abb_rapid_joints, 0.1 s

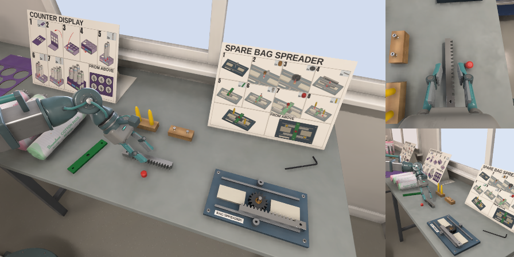R joints 35 84 59 54 -35 -64 -114, 516 -468 45, -1 -63 -78, -100 1 0, 34. Torso joints 591. Base. Camera 178 -721 617, 64 18 -75, 29 -96 2
MoveAbsJ [34.8,84.0,58.9,54.1,-35.4,-64.4,-113.9], vmax, fine, tool0;
g_MoveTo 33.8;
Set_torso [591.0];
Set_base [0.0,0.0,0.0];

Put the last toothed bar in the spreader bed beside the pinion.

MoveAbsJ [34.8,82.8,59.6,54.8,-35.8,-63.4,-113.1], vmax, fine, tool0;
